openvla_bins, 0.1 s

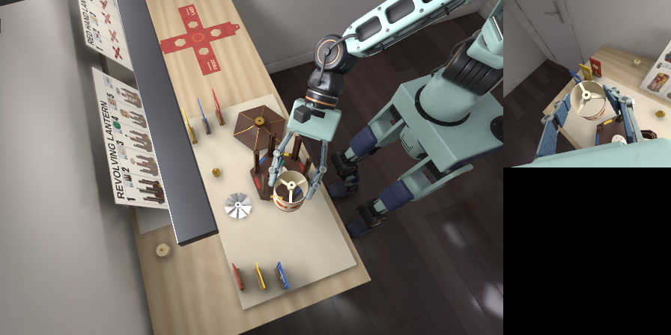R 91 36 675, -26 90 35, -93 -33 18, 74. Base. Camera 893, -3 -42 -91

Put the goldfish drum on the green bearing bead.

127 110 124 127 123 120 128 128 128 128
